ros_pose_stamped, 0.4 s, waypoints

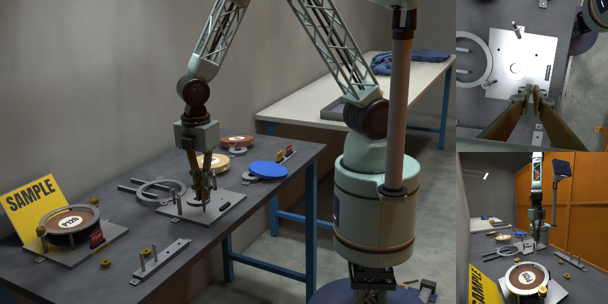R 575 276 931, 0 0 -100, -91 42 0, 9. Base. Camera 256 1657 1619, 15 -92 -36, -99 -14 -6
pose: {position: {x: 0.5748, y: 0.2758, z: 0.9307}, orientation: {x: 0.537, y: -0.844, z: -0.001, w: 0.002}}
gripper: {position: 0.0085}
base: {forward: 0.0000, left: 0.0000, turn_left: 0.000}

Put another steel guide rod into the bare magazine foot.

pose: {position: {x: 0.5740, y: 0.2754, z: 0.9232}, orientation: {x: 0.537, y: -0.844, z: -0.001, w: 0.000}}
gripper: {position: 0.0000}
base: {forward: 0.0000, left: 0.0001, turn_left: 0.000}
